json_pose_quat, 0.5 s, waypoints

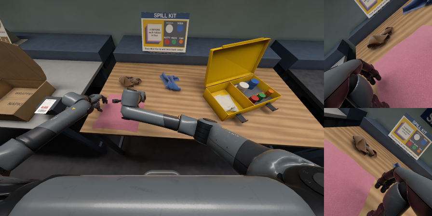R 543 146 102, 2 -1 -100, 100 -9 2, 54, tips 17 11 124, 27 82 125, 6 82 125, -13 40 67. L 566 415 47, 2 0 -100, -100 8 -2, 53, tips 17 -12 124, 27 -82 125, 6 -82 124, -13 -41 66. Base. Head 0 55. Camera 122 1 660, 57 0 -82, 0 -100 0
{"right": {"position": [0.543, 0.146, 0.102], "rotation": [0.010, 0.738, 0.674, 0.004], "gripper": 0.054, "thumb": [0.017, 0.011, 0.124], "index": [0.027, 0.082, 0.125], "middle": [0.006, 0.082, 0.125], "ring": [-0.013, 0.040, 0.067]}, "left": {"position": [0.566, 0.415, 0.047], "rotation": [0.008, -0.676, 0.736, -0.006], "gripper": 0.053, "thumb": [0.017, -0.012, 0.124], "index": [0.027, -0.082, 0.125], "middle": [0.006, -0.082, 0.124], "ring": [-0.013, -0.041, 0.066]}, "base": [0.000, 0.000, 0.000], "head": [0.001, 0.961]}

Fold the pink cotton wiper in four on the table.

{"right": {"position": [0.543, 0.167, 0.050], "rotation": [0.008, 0.739, 0.674, 0.008], "ring": [-0.013, 0.040, 0.066]}, "left": {"position": [0.566, 0.415, 0.035], "rotation": [0.009, -0.676, 0.737, -0.006], "gripper": 0.054, "ring": [-0.014, -0.041, 0.066]}}
